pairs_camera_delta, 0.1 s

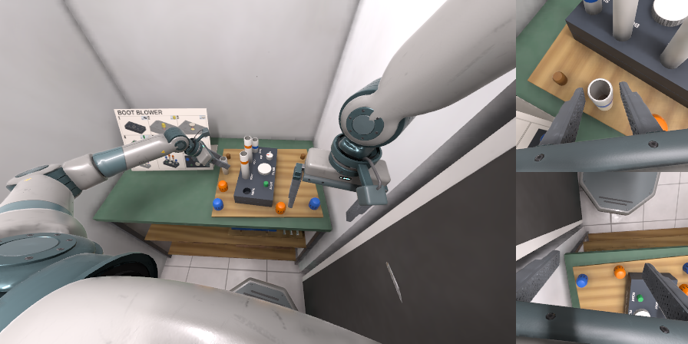R 150 88 417, 0 63 78, -97 -20 16, 128. L -165 -47 826, 48 26 84, 57 63 -52, 54. Camera 707, 0 -63 -78

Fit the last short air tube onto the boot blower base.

R: position x=+0 y=+0 z=+0 rotation rx=+0.1 ry=+0.0 rz=+0.0 | L: position x=+1 y=+3 z=+5 rotation rx=+0.2 ry=-0.1 rz=-0.1
